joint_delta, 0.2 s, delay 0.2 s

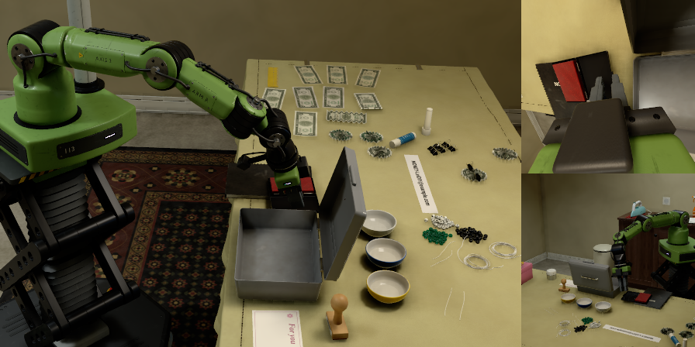R joints -23 80 -8 43 -40 41 6, 513 322 55, -1 39 -92, 74 -62 -27, 16. Torso joints 223. Camera 1423 -697 926, -61 61 -51, 69 72 3

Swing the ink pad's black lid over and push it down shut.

R512532519459506516489500
